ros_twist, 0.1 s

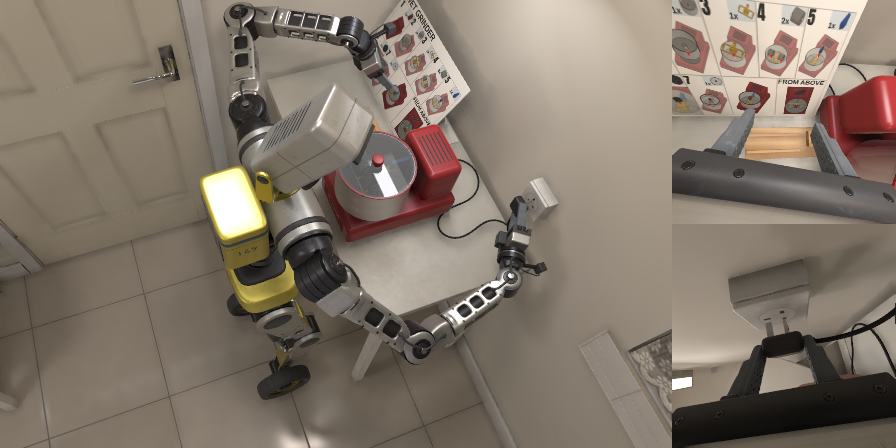R 640 -191 199, 64 77 -1, -1 0 -100, 47. L 480 317 254, 56 -14 -82, -25 -97 0, 70. Base. Camera -178 -620 1491, 24 39 -89, 92 -39 7

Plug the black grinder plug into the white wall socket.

right_twist: {linear: {x: 0.011, y: 0.001, z: 0.002}, angular: {x: 0.00, y: 0.00, z: 0.00}}
right_gripper: {position: 0.037}
left_twist: {linear: {x: 0.000, y: 0.000, z: 0.000}, angular: {x: 0.00, y: 0.00, z: 0.00}}
left_gripper: {position: 0.070}
cmd_vel: {linear: {x: 0.000, y: 0.000}, angular: {z: 0.00}}
